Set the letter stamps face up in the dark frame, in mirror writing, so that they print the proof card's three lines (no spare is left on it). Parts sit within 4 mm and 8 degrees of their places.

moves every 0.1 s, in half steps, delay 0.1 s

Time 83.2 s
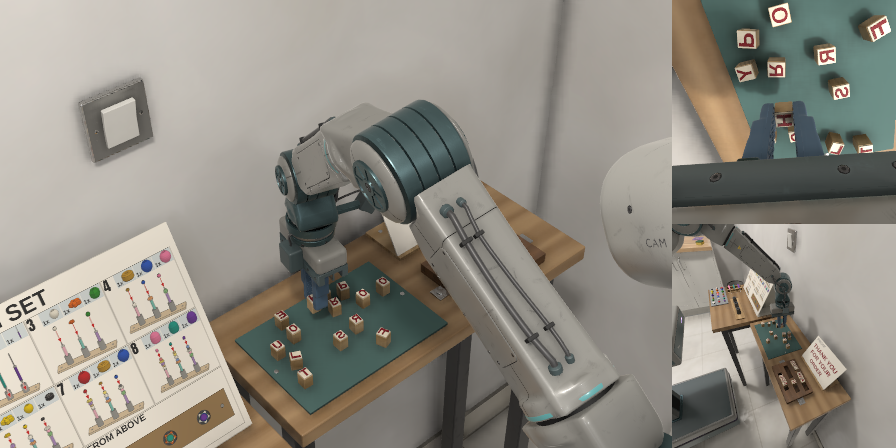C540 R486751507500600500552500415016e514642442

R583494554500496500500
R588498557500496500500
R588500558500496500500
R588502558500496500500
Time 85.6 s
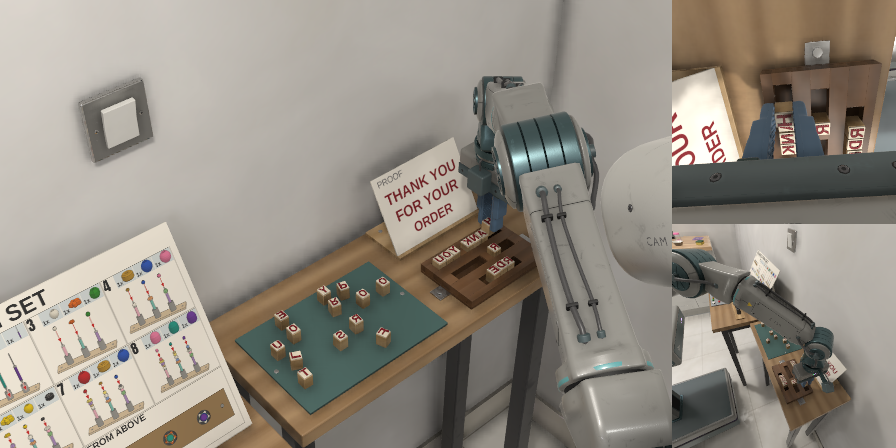C540 R553756550500600500562500422016e550665469

R500510500500498500500
R499512498
R499512498
R497512499
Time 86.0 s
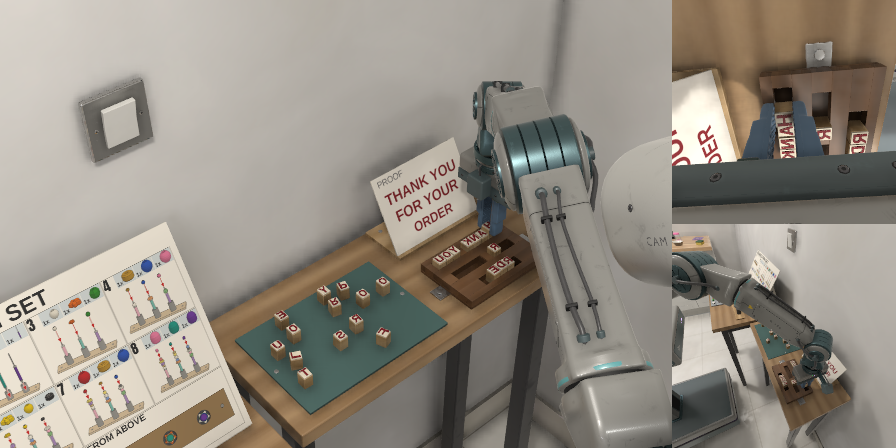C540 R553759550500600500563500422016e550666469

R497510499
hold
hold
R499502498498500501510
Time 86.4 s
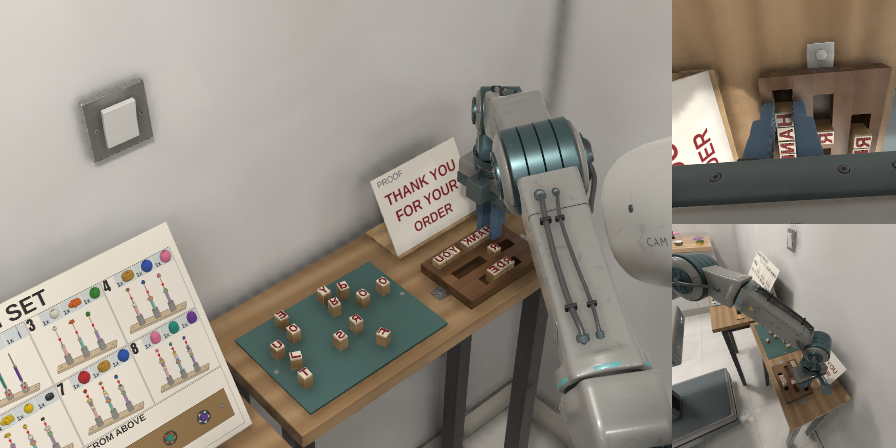C540 R552760550500600500563500422016e550667469

R500500500500500500508
hold
R500498500
hold
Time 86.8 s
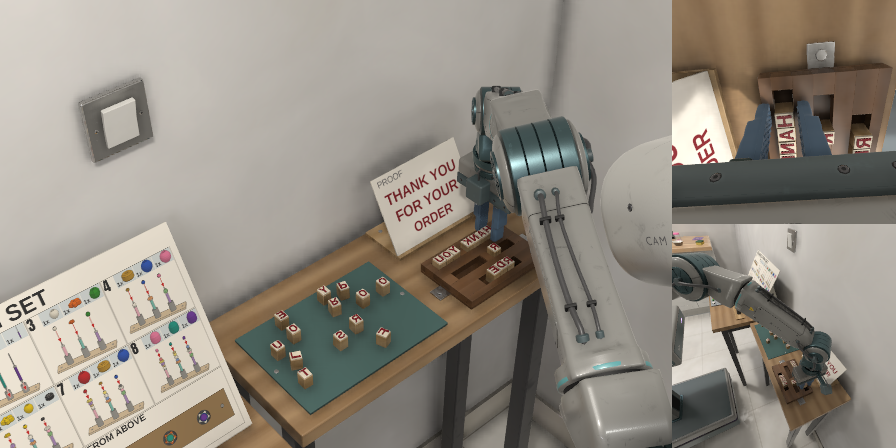C540 R552760550500600500563500422024e550667469

hold
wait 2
R499482498
R493464494
R481458479500502500500
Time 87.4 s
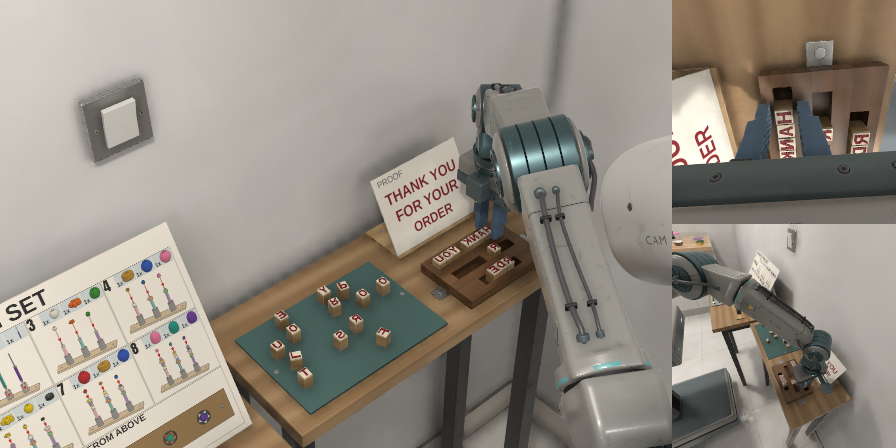C540 R552758550500600500563500422024e550666469

R468466465
R449478449
R438486438e469440465
R431494430
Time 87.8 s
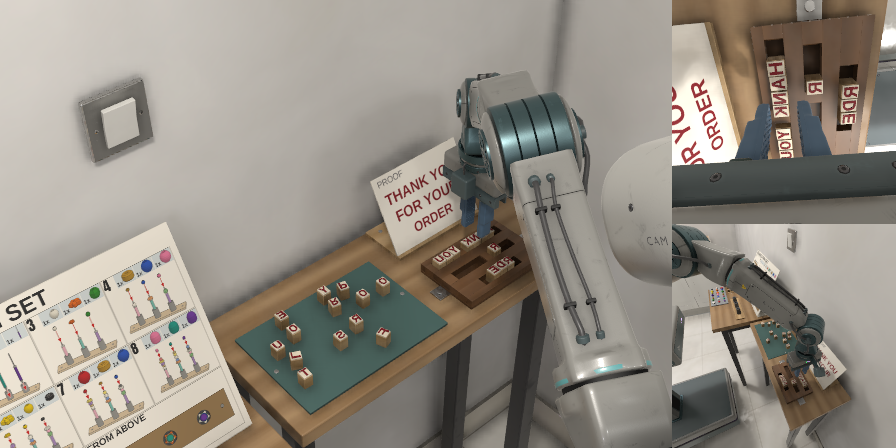C540 R542752540500600500562500422024e544652462

R429496426
R429498424498502501500
R429498424
R429500424
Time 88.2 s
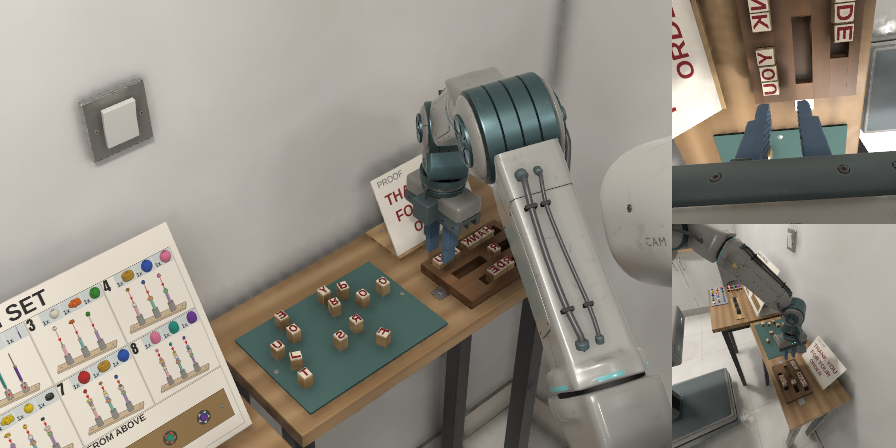C540 R529751526500600500562500421024e538644455

R427500425
R427500425
R427500427500502500500
R429498424
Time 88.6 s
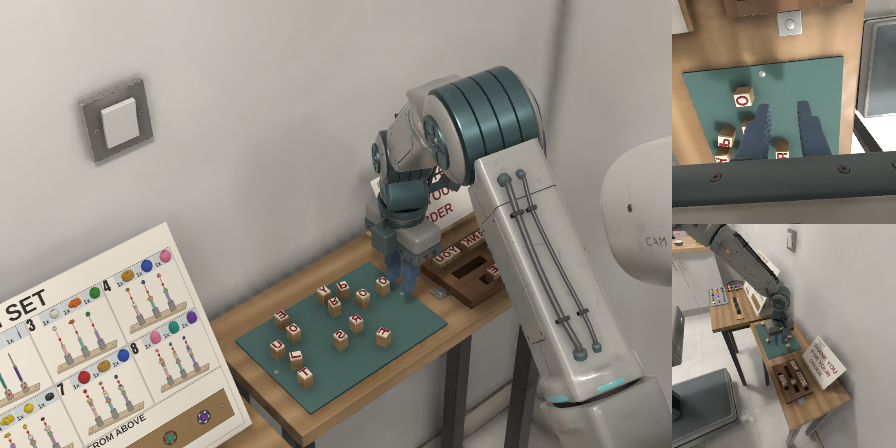C540 R513751510500600500561500421024e529637446

R429498424
R429500424
R427500427
R427500427
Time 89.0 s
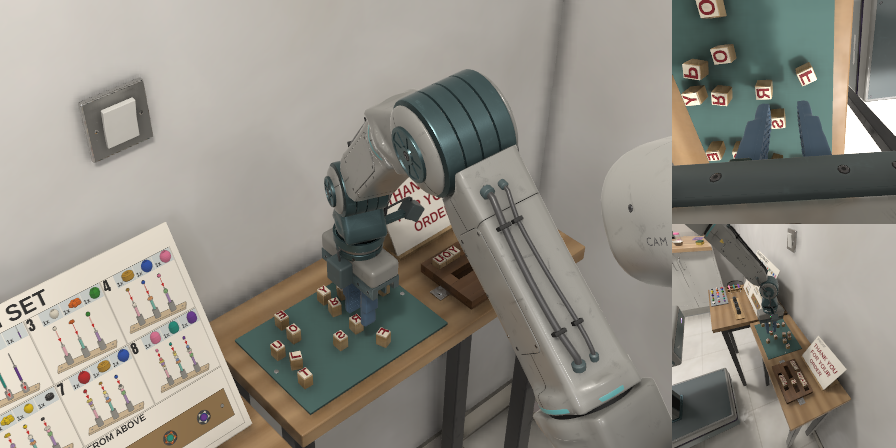C540 R498751494500600500561500421024e521632437

R433500429500502500500
R442510438
R454520451
R469522469
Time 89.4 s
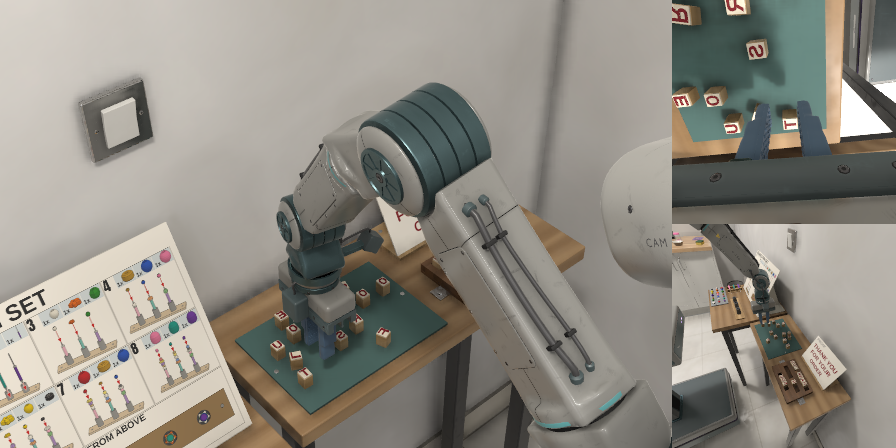C540 R484753481500600500560501420024e513630428

R482518481
hold
hold
R500500500
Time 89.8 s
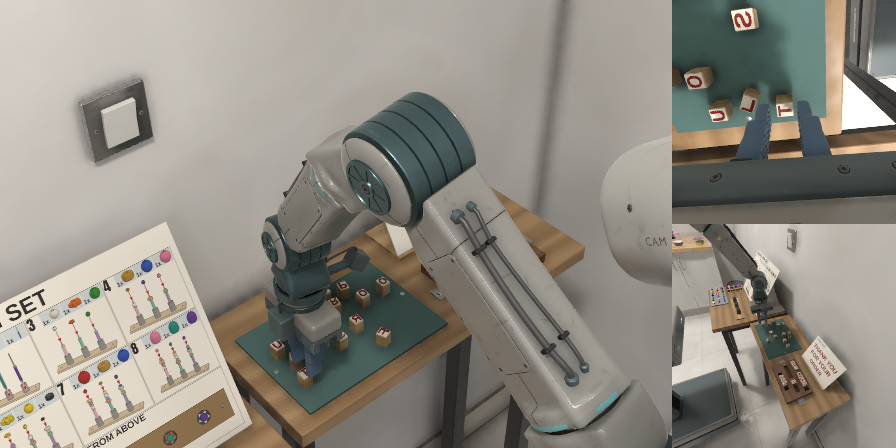C540 R480756477500600500560500420024e510632427

hold
hold
R500508500
R499518498
R499522498
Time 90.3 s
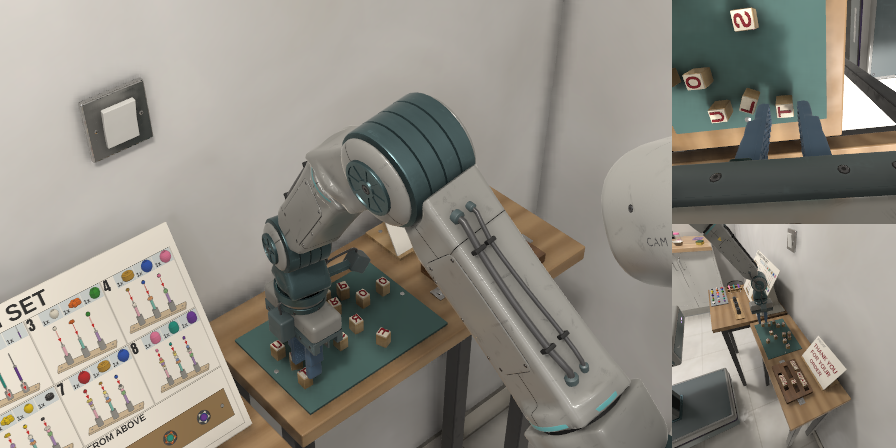C540 R480757477500600500560500420024e510632427

R500518500
R500512500
R500506500
hold
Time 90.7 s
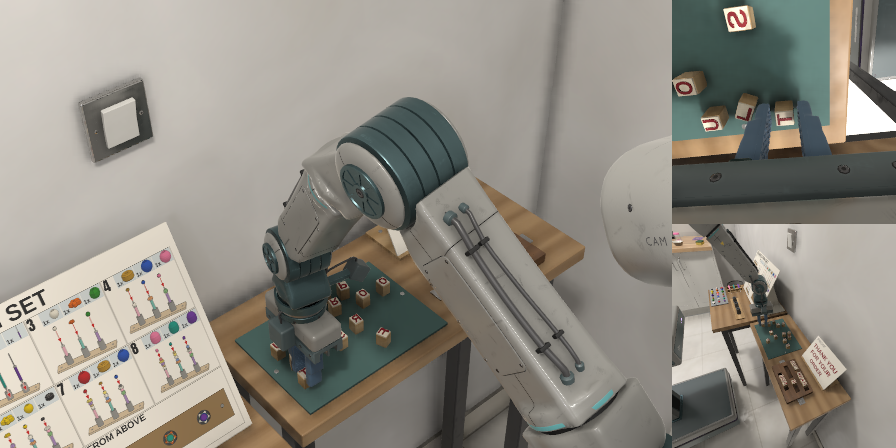C540 R480760477500600500560500420024e508634429

hold
R500500500500502500476
hold
hold
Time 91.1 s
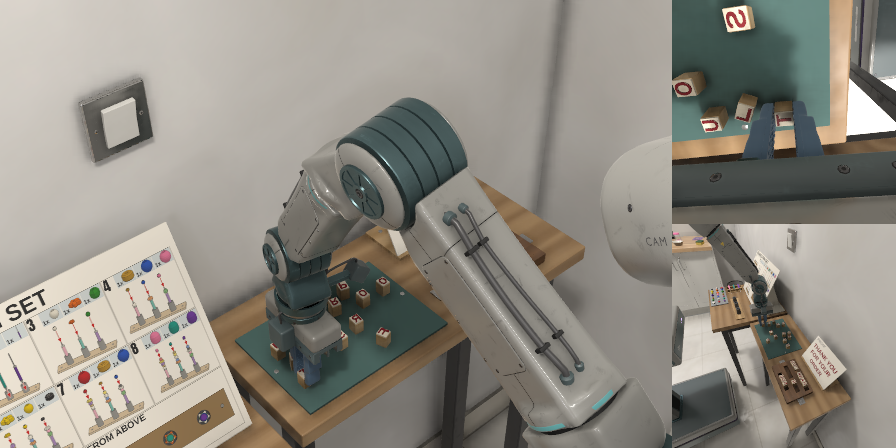C540 R480760477500600500559500420016e508634429

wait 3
R502478499
R503456501
R511450511500498500500
R522462524
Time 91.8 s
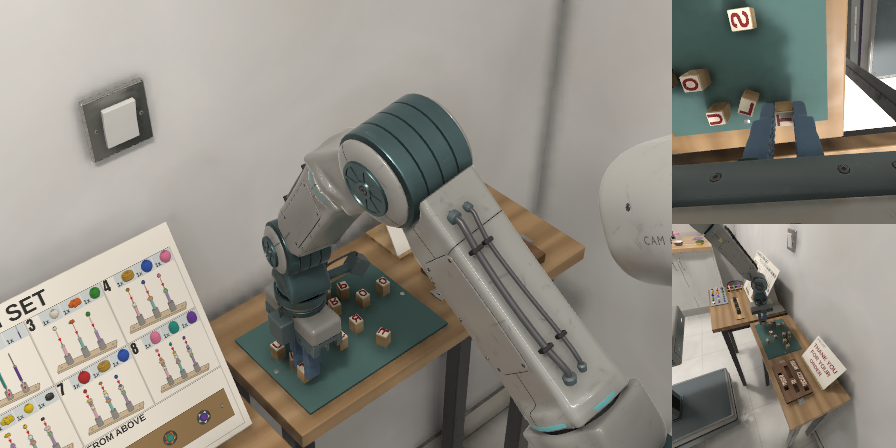C540 R480756477499600500559501420016e510632427

R543476546
R559486561
R568494573
R573500575
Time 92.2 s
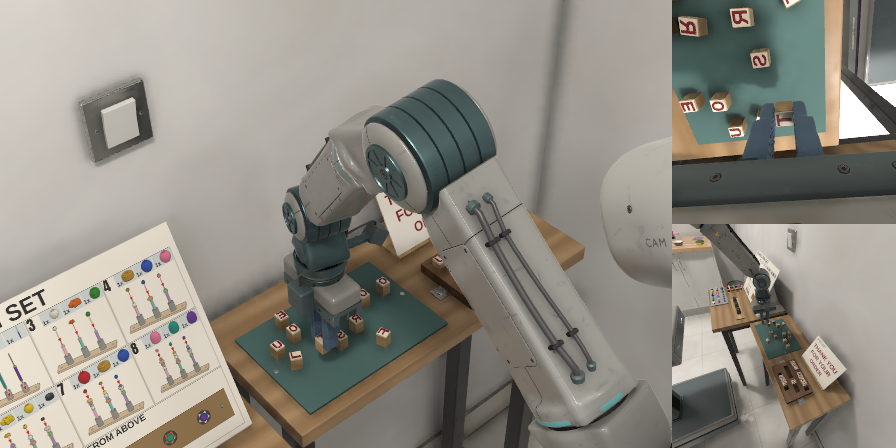C540 R489750485500600500560500420016e515630430

R573500575500498500500
R573500575
R573500575e540520549
R574502577e542522548
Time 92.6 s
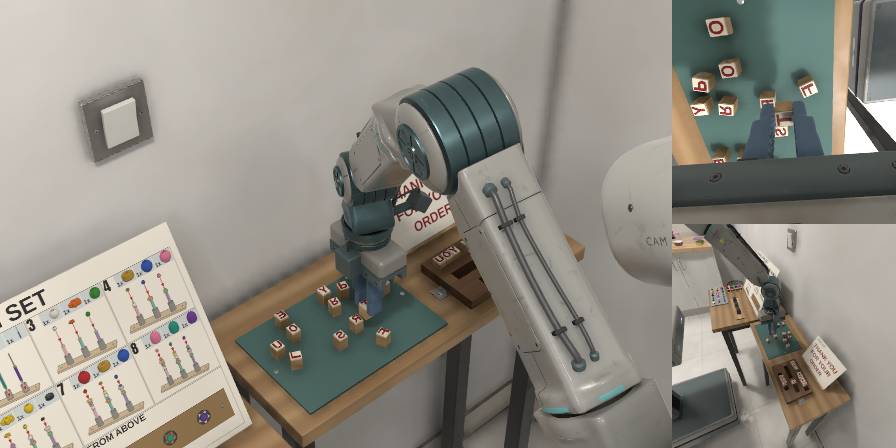C540 R504750501499600500561500421016e523633439

R574502577
R573500575500498500500
R573500575
R573500575
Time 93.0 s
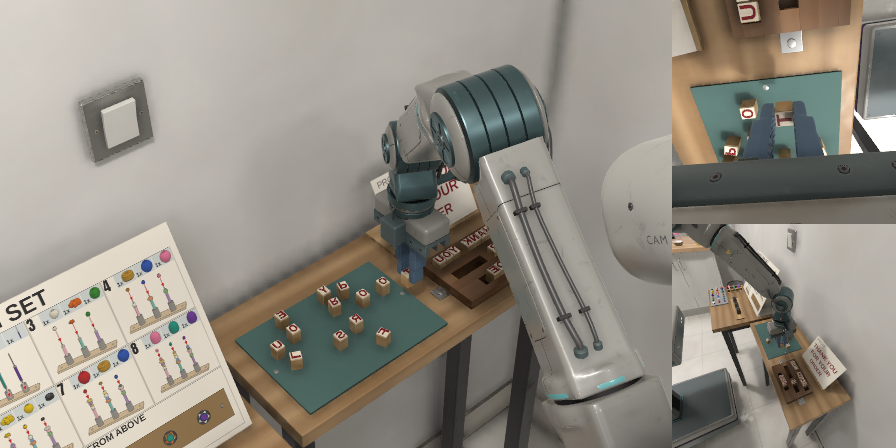C540 R520750517500600500561500421016e532638449

R573500575
R573500575
R573502575
R573502575502498499500
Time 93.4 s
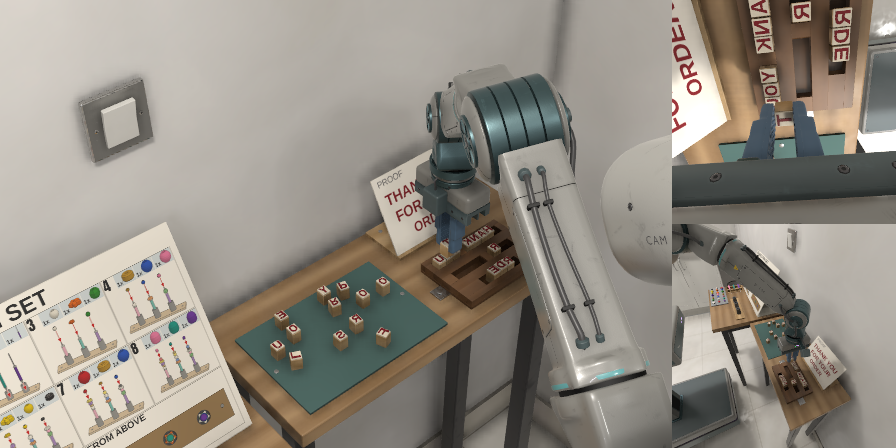C540 R536750533500600499562500421016e540647458

R570502572
R563504566
R549514550
R534522534
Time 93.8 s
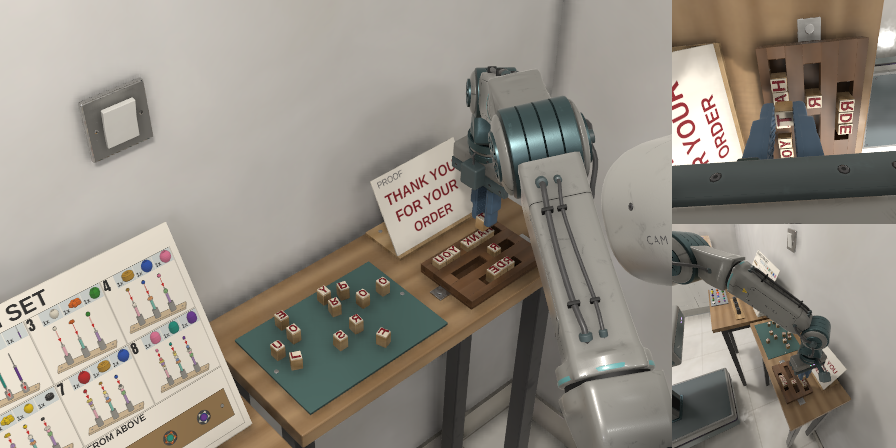C540 R551750548500600500562500422016e550660467

R517524517
R504524505
hold
hold
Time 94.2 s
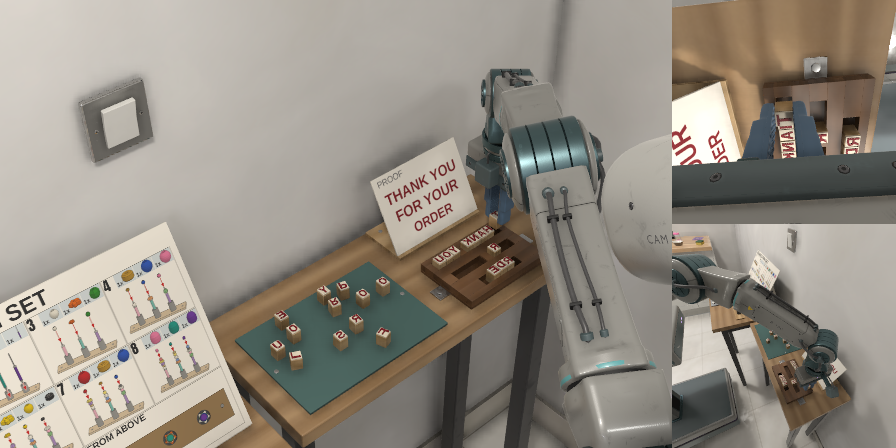C540 R556755553500600500562500422016e553667470

R500500500
hold
hold
hold
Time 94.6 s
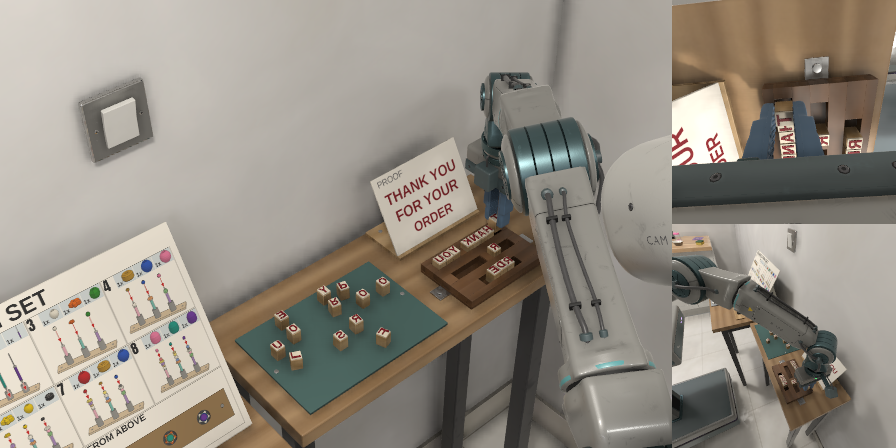C540 R556756552500600500562500422016e553668470

R500500500
R498506501
R497510499
R499512498
R500510500
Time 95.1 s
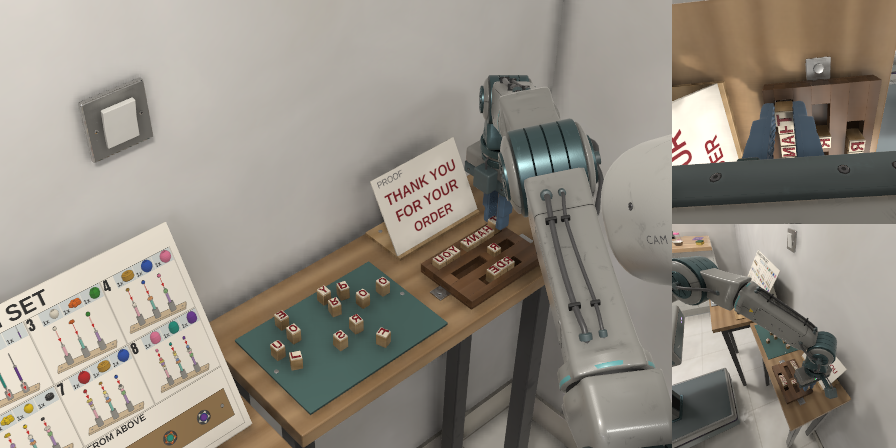C540 R555758552500600500562500422016e552668470

R500512500
R500512500
R500512500
hold
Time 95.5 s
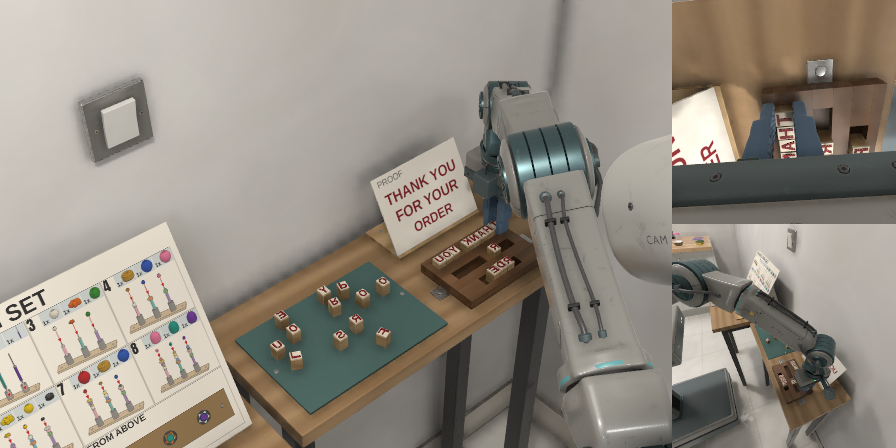C540 R555760552500600500562500422016e552670471

R502504499
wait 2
R500502500498500501511
hold
R500500500
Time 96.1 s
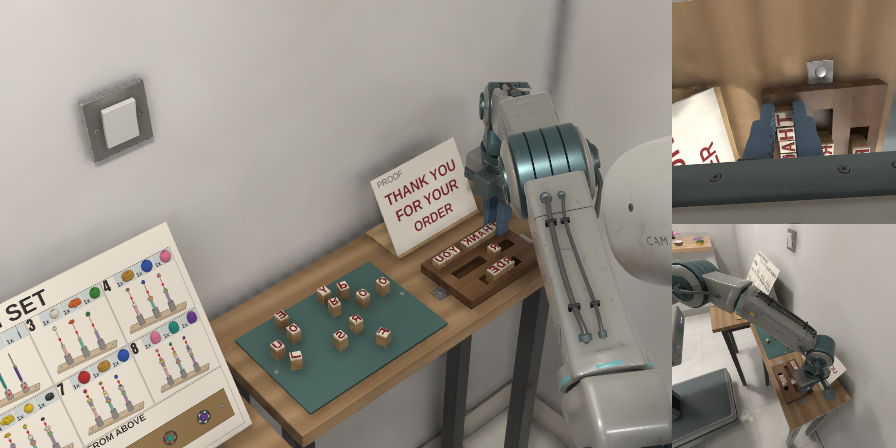C540 R555760552500600500563500422024e553670471

hold
hold
hold
hold
hold
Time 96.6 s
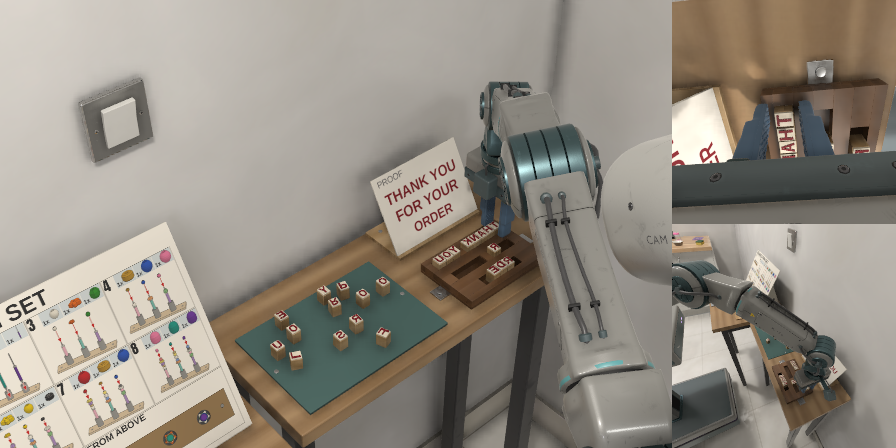C540 R555760552500600500562500422027e553671471

R499480498
R494464496
R480458486
R462468474
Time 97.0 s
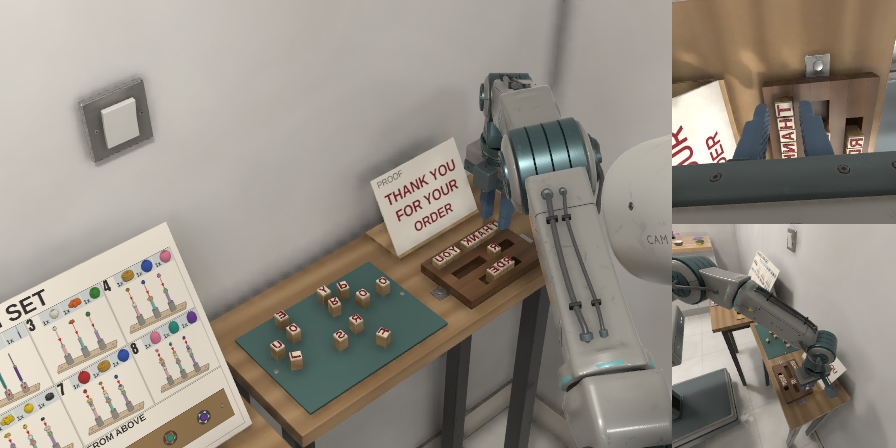C540 R554754551499600500562500422027e552666469

R443478462
R430488452499498498500
R422496446
R417498446500500500500
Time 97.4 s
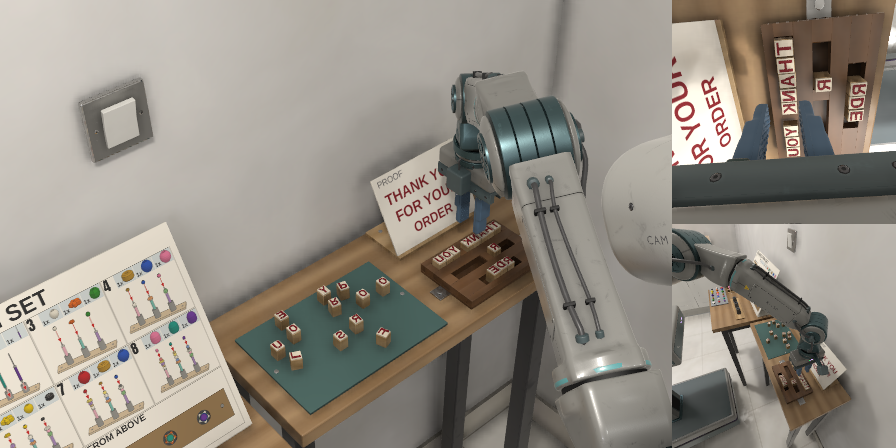C540 R542751543500600500563500422027e545657465

R417498444
R419498443
R421500444
R424502447
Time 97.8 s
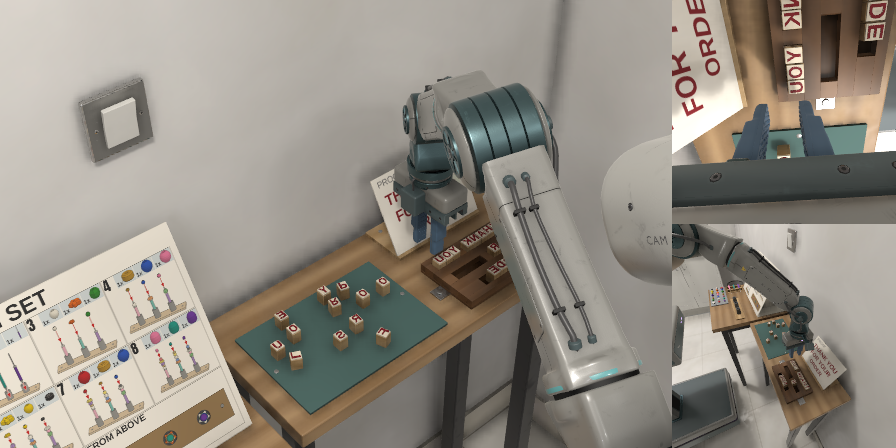C540 R522751530500600500563500422027e533648456

R434510455
R445520463
R465522475
R479516484
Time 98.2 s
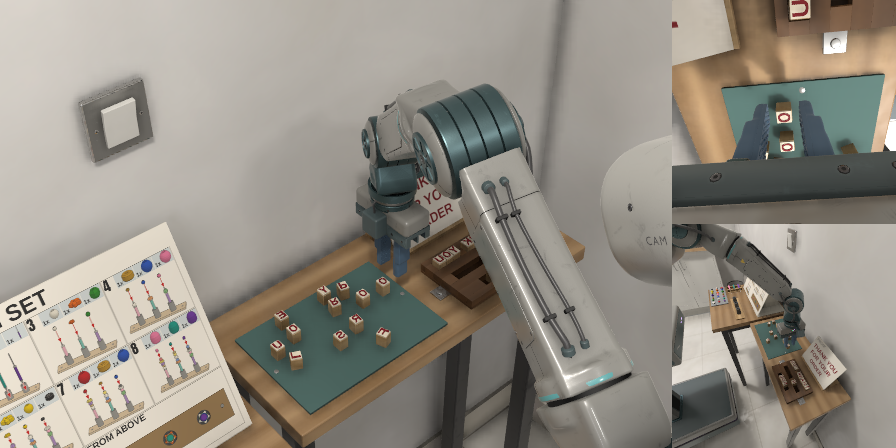C540 R511754523500600500563500422027e527646453

R491508493
hold
hold
hold
R501510502
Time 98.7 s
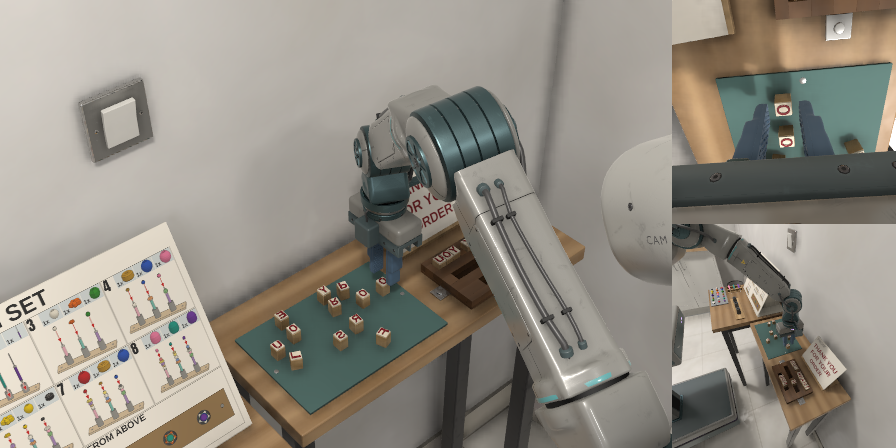C540 R509756522500600500563500422027e525646452

R501520502
R501522502
R500518500
R500512500
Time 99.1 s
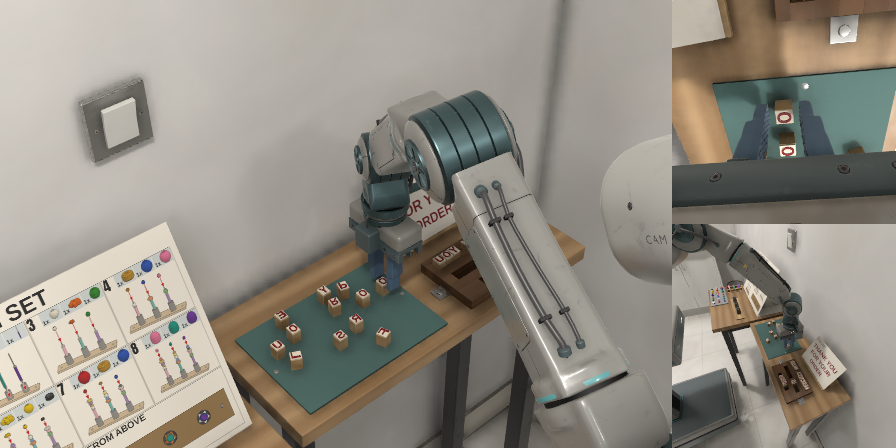C540 R509759522500600500563500422027e525648454

R500506500
R500502500
R500500500500500500473
hold
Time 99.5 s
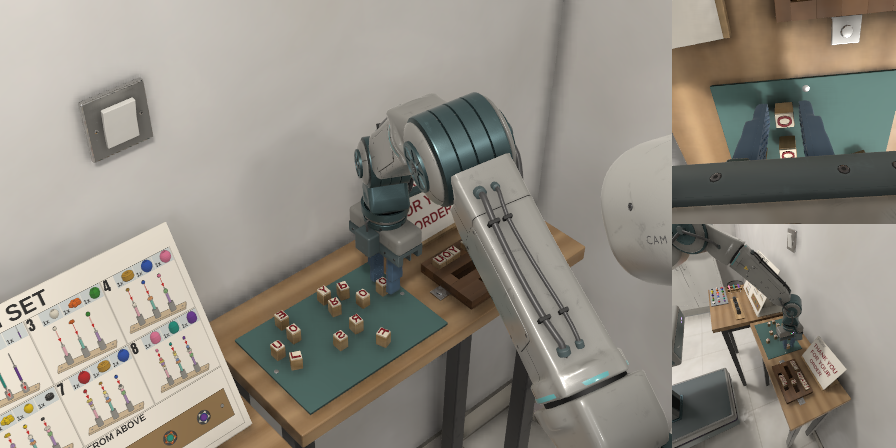C540 R509761522500600500563500422024e525649454

hold
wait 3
R500478500
R503456501
R515450505
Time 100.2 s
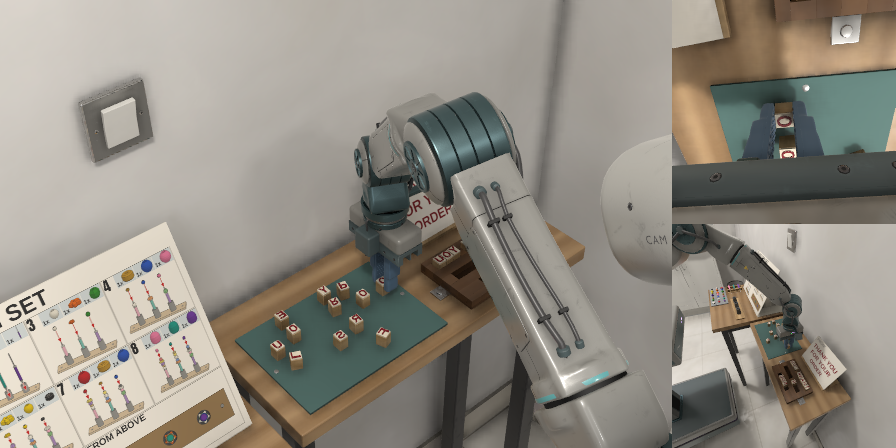C540 R509759522500600500563500422016e525649454

R530462512
R557476526
R580486536
R593494542
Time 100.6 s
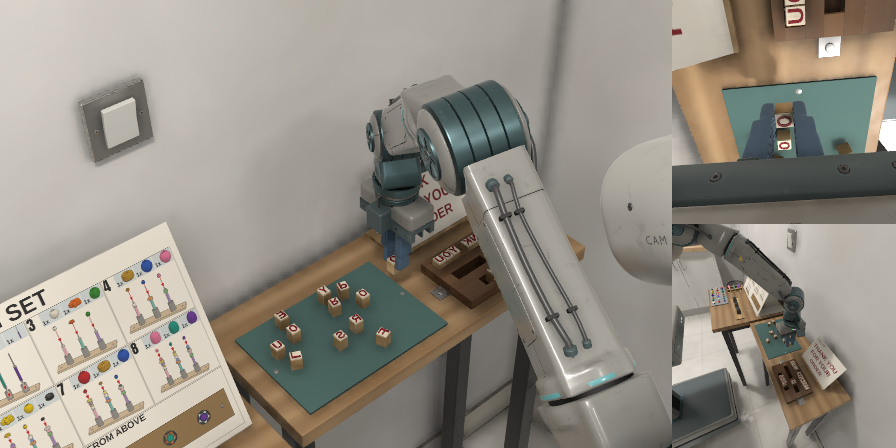C540 R516751525500600500563500422016e529644453

R598500544
R600502543
R600500543
R595502541
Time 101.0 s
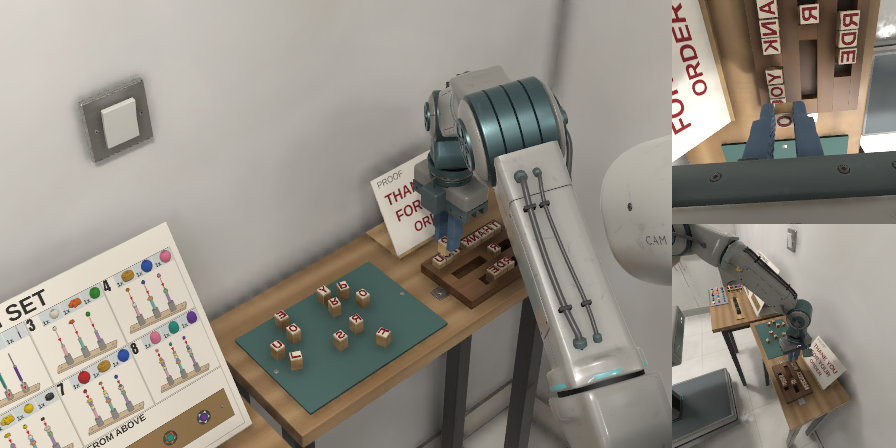C540 R536750533500600500563500422016e540647458

R587504538
R567514530
R545520522502500499500
R521526509
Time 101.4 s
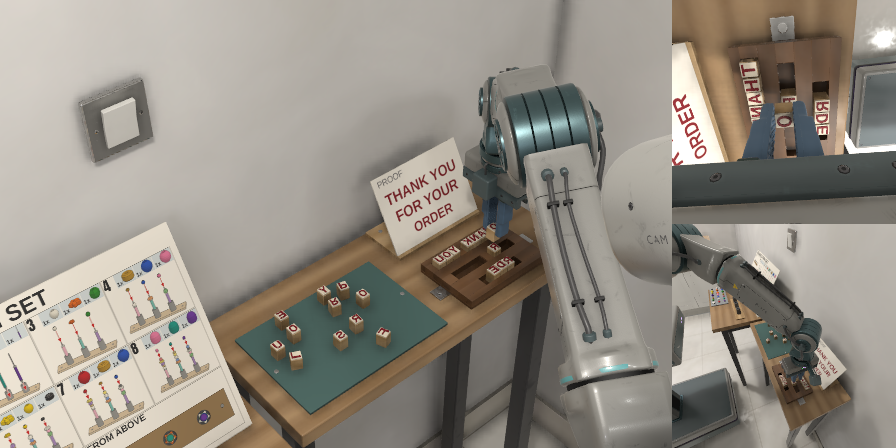C540 R555751541500600500563500422016e550653464

R507524502
hold
R500504500
hold
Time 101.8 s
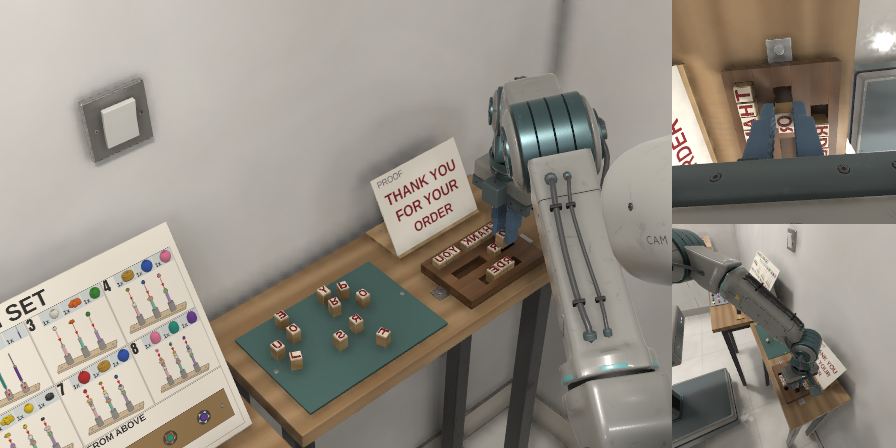C540 R557756542500600500563500422016e551656465

hold
R498502501
R499506498
R499510498
R499512498
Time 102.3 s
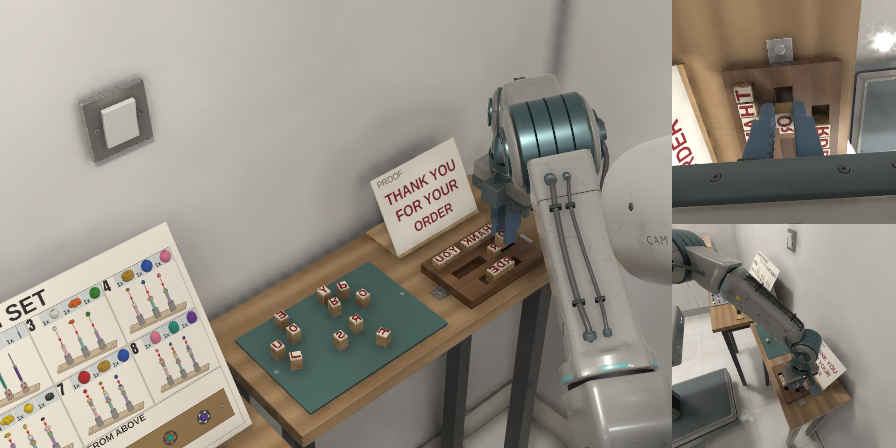C540 R557757542500600500563500422016e551656465

R498512501
R497512499
R499512498
R499510498
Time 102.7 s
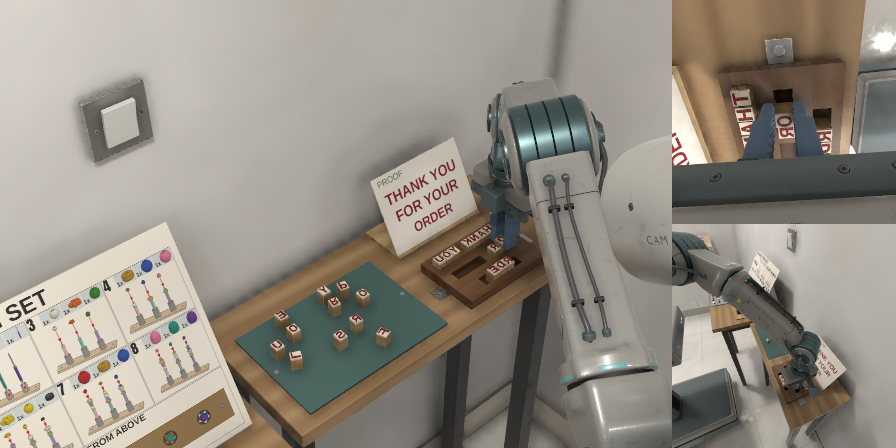C540 R557759542500600500563500422016e551658466

R500506500
hold
R500502500
hold
R500502500500500500511
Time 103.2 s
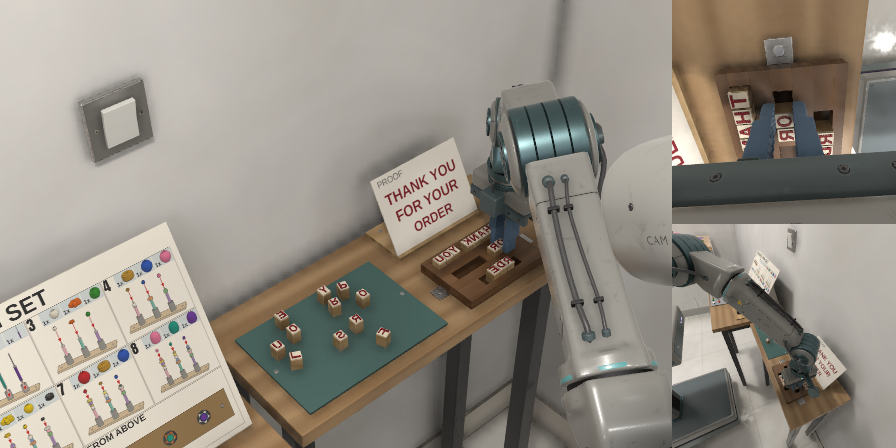C540 R557760542500600500563500422016e551658466

hold
R500500500
hold
R500498500
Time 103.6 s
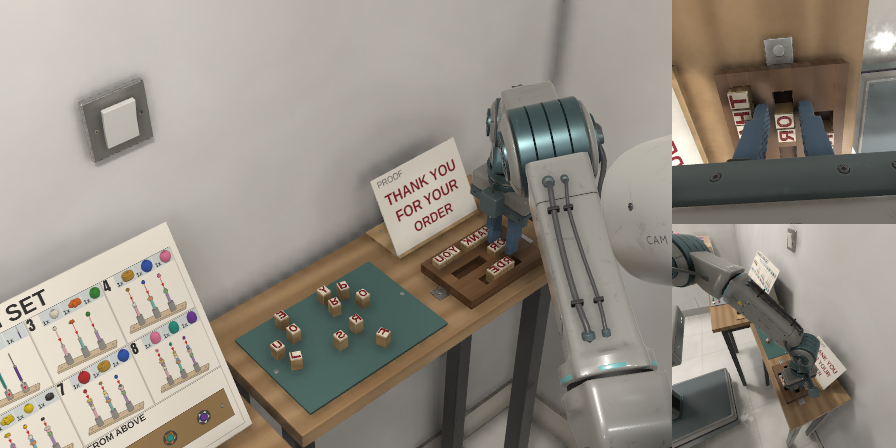C540 R557760542500600500563500422027e551658466

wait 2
R499482498500498500500
R493464494500496500500
R480458482500492500500
R466466468500490500500
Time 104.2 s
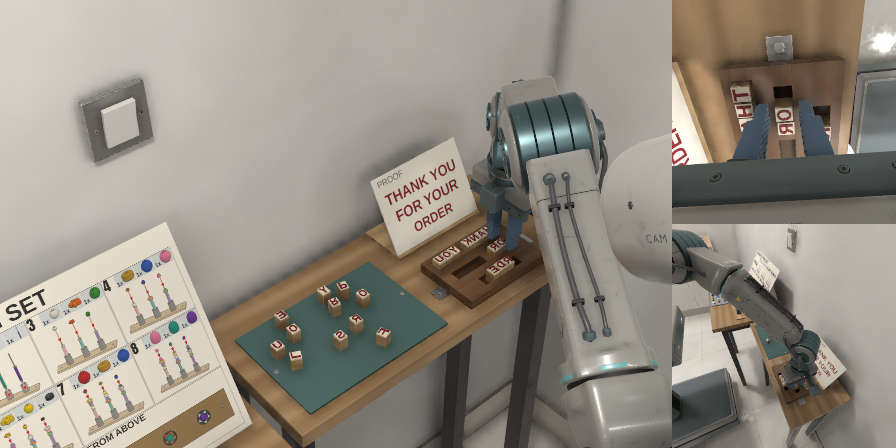C540 R556757541500600500564500423027e551656465

R450478453500490500500e482450468
R437486441500488500500
R432492434498488501500
R429498431498488501500
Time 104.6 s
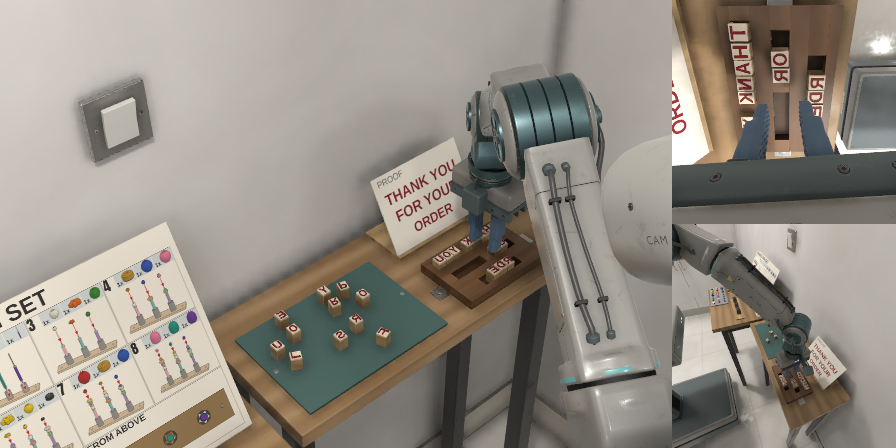C540 R547752532500600500570500428027e547645459

R428500429500490500500
R428500429500490500500
R428498429500488500500
R428500429497488499500
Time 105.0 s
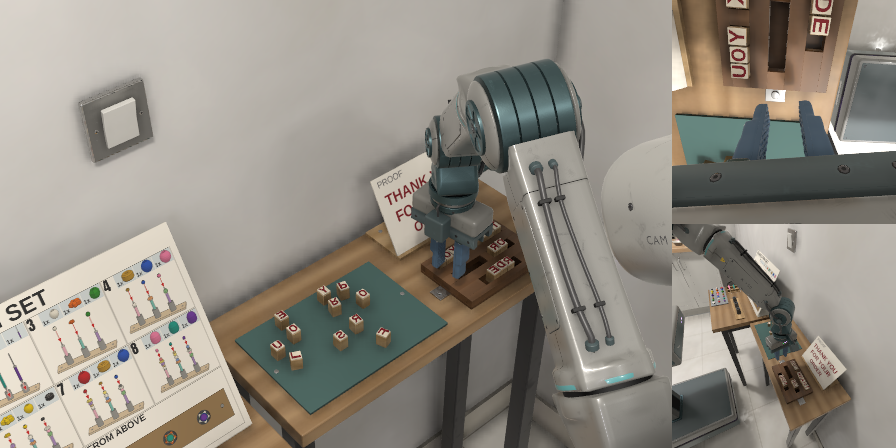C540 R531751517500600500575500434027e539637450

R429498431497488499500
R432502434500490500500
R442510443500490500500
R453520454500488500500
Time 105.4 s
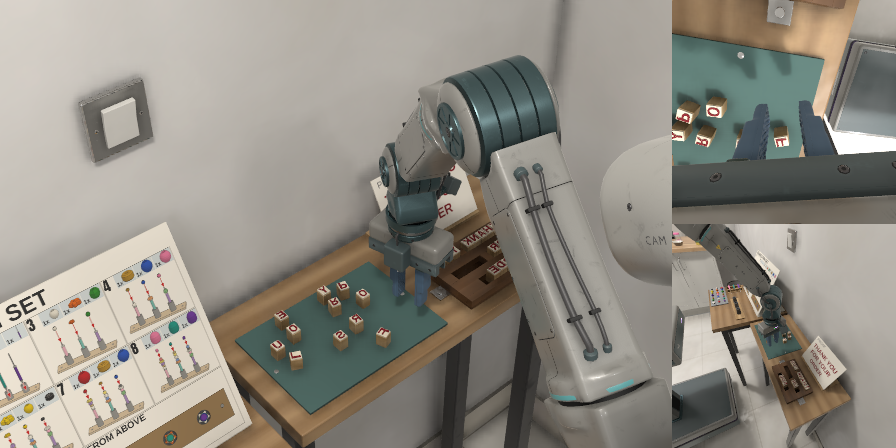C540 R516751503500600500581500441027e531632443

R467522470498488501500
R482518481498490501500
R493508492
hold
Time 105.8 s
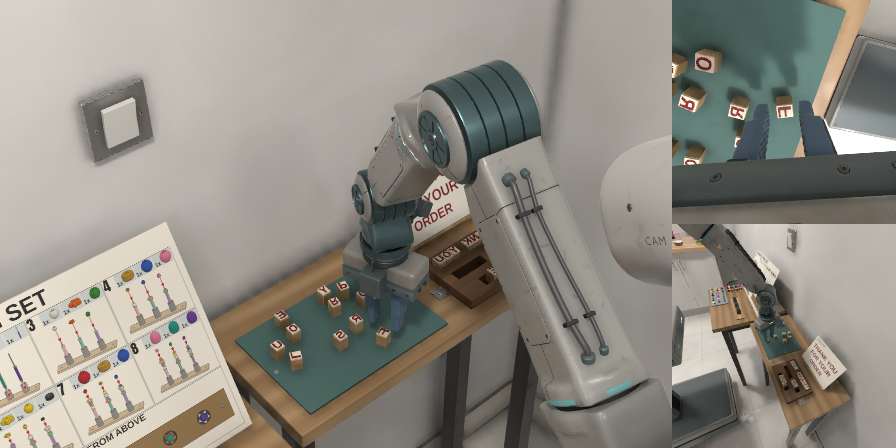C540 R508755496500600499585500448027e527632441

R500500500
hold
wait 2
R500510500
R502518499
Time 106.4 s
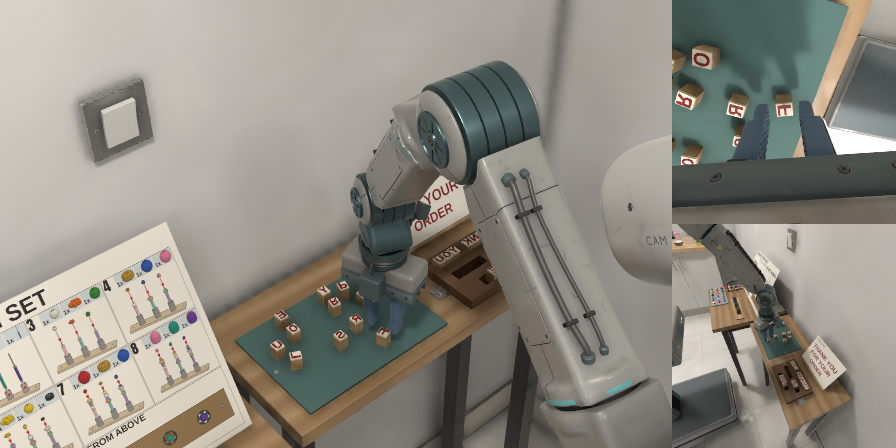C540 R508756495500600499585500448027e527632441

R502522499
R502518499
R500512500
hold
